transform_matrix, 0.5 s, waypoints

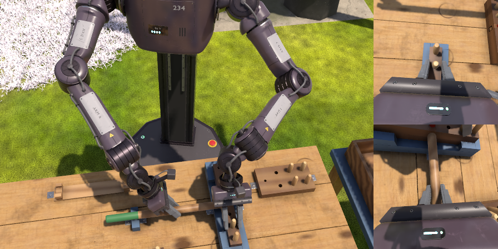R 612 76 42, 8 58 -81, 94 24 26, 23. L 653 253 75, 59 14 -80, 23 -97 -1, 30. Camera 1174 151 1250, -60 -5 -80, -10 99 1
right matrix: -0.343 0.936 0.077 0.612 0.779 0.238 0.580 0.076 0.524 0.259 -0.811 0.042; gripper: 0.023
left matrix: 0.778 0.226 0.586 0.653 0.177 -0.974 0.141 0.253 0.603 -0.006 -0.798 0.075; gripper: 0.030

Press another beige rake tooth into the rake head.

right matrix: -0.344 0.936 0.077 0.612 0.778 0.238 0.581 0.077 0.526 0.260 -0.810 0.042; gripper: 0.000
left matrix: 0.778 0.226 0.586 0.603 0.177 -0.974 0.141 0.263 0.603 -0.005 -0.798 0.115
